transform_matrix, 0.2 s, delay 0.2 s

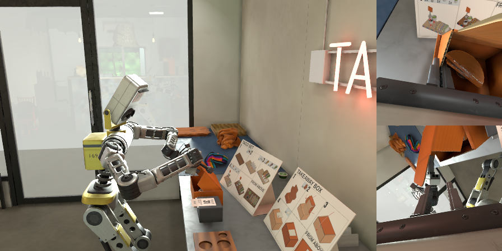R 438 -202 238, 1 86 -52, -32 -49 -81, 30. L 477 38 122, 79 2 -61, 1 -100 -2, 2. Base. Camera 366 -1575 757, 4 97 -22, 100 -4 -2
right matrix: 0.948 -0.318 0.011 0.438 -0.173 -0.486 0.857 -0.202 -0.267 -0.814 -0.516 0.238; gripper: 0.030
left matrix: 0.614 0.014 0.789 0.477 -0.005 -1.000 0.021 0.038 0.789 -0.016 -0.614 0.122; gripper: 0.002
base: 0.000 0.000 0.000

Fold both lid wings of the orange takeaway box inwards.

right matrix: 0.827 -0.544 -0.141 0.453 0.005 -0.245 0.970 -0.195 -0.562 -0.803 -0.200 0.231
left matrix: 0.616 0.015 0.788 0.478 -0.003 -1.000 0.022 0.038 0.788 -0.016 -0.616 0.121; gripper: 0.000
